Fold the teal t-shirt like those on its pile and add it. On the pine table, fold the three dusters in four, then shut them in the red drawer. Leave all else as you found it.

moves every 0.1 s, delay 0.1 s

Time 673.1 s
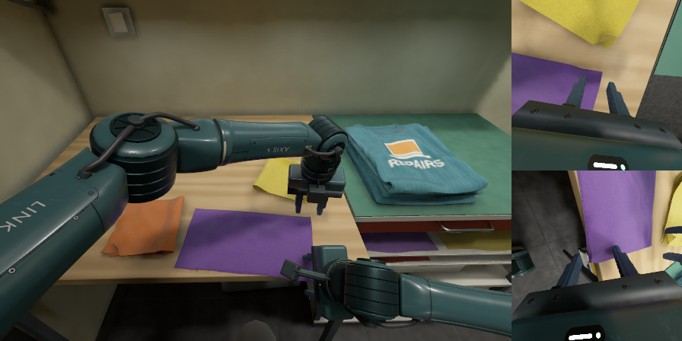C540 R530626318483583553501447585057e611582273 L532614351501599510599500488038e467543310 E500540

hold
R500500502 L500502500
R500500504 L500504500
R500500506 L500507500500499501500
R500499507499501501500 L500509500500499502500
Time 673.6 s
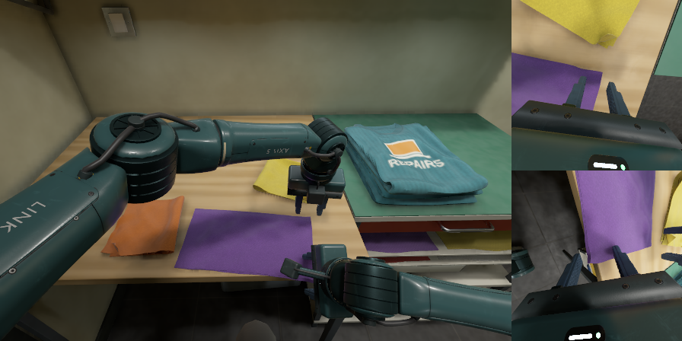C540 R530626319483583553501447585057e611582274 L532615351501599511599500488038e467544310 E500540

R500499506 L500509500500499502500
R500500504500500500497 L499508501500499502500
R500499503 L499508501
R500498501500500500495 L500508500
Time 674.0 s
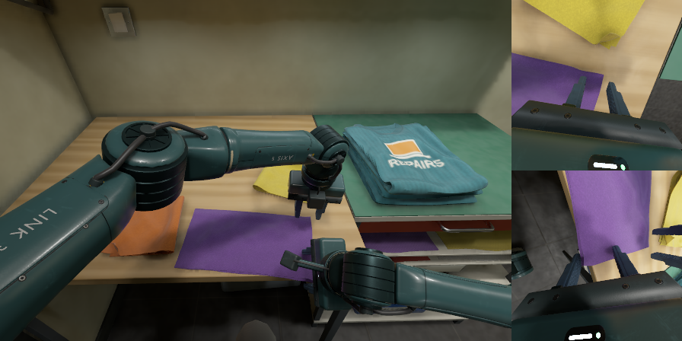C540 R530626321483584552502447585054e611582274 L531619352498599510599503490038e470546309 E500540

R500496499 L500507500
R500495499500500500495 L500506500
R500495499 L500505500
R500496499500500500495 L500504500
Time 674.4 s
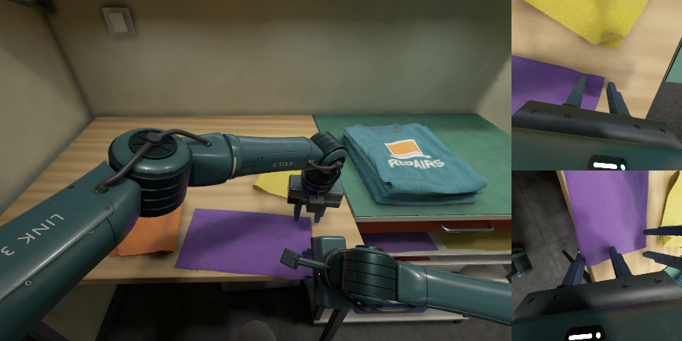C540 R530624321483584552501447585044e611581275 L531622352498599510599503489038e470548309 E500540

R500496499 L500503500
R500496500501500500494 L500503500
R500497499
R500496500 L500501500
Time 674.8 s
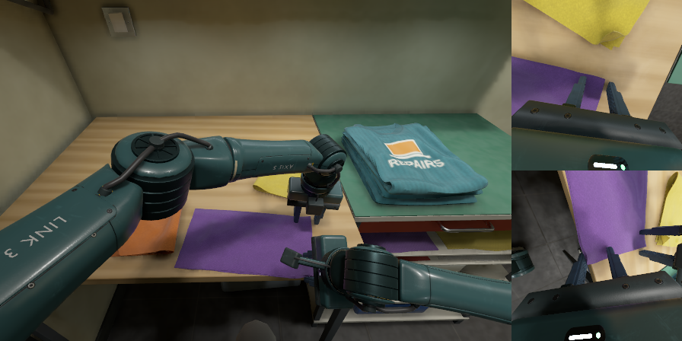C540 R530623320483584552501448585035e611581275 L531624352498599510599503489038e471549309 E500540

R500497500
hold
hold
hold
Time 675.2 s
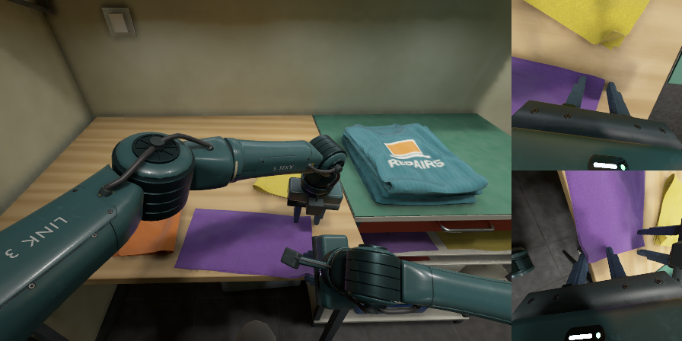C540 R530622320483584552501447585034e611581275 L531624352498599511599503489038e471549309 E500540

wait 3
R500500500500500500497
R500500499 L500502500
R500499500500500500496 L499502500500500500496
R500500499
R500500499501500500496 L498502500500500500492
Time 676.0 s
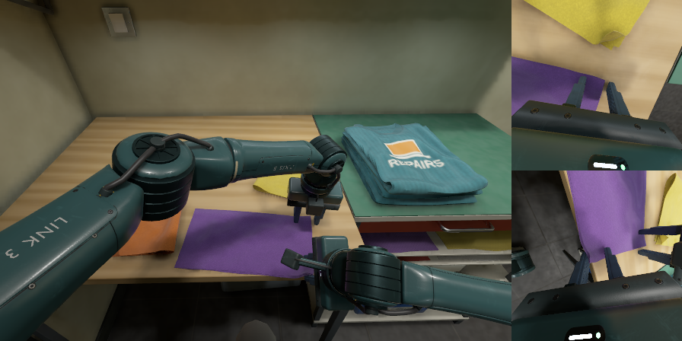C540 R530622320483584552501448585028e611581275 L531624352498599511599503489038e471549309 E500540

hold
R500500500500500500496 L498502501500499500488
R500501499
R500500500500500500496 L499502500500500499495
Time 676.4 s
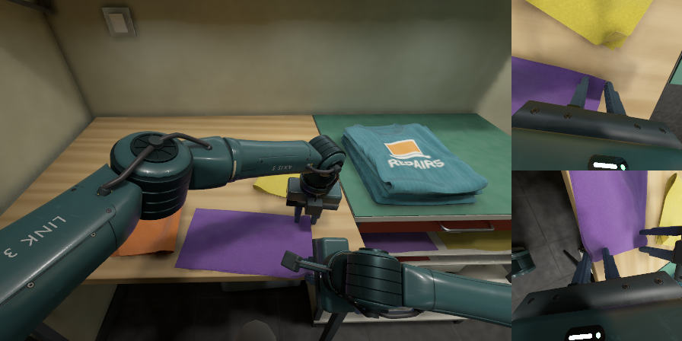C540 R530622319483584552501447585021e611581275 L531624352497599511599504490026e470549309 E500540

R500501499
R500500500501500500496 L499502500500500500496
R500501499
R500500500500500500496 L499502500500501500496
